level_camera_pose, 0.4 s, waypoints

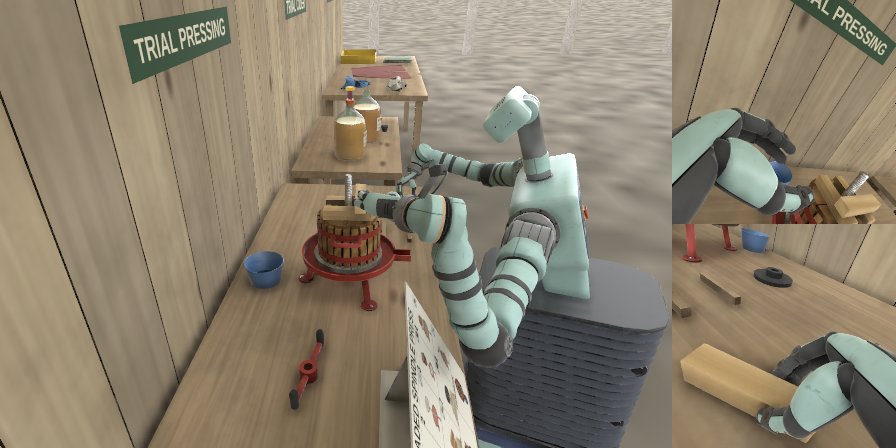R 277 792 1628, 11 87 -48, -97 0 -23, 25, tips 12 18 104, 20 56 105, 5 56 105. L 77 385 802, 6 31 95, 100 0 -7, 34, tips 13 -15 105, 20 -62 105, 6 -63 105. Base. Camera 816, -1 48 87, 100 2 0
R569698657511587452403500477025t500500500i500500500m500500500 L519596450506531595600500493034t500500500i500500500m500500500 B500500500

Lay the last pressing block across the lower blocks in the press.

R569693657511587452403500477010t502518495i499489497m500490497
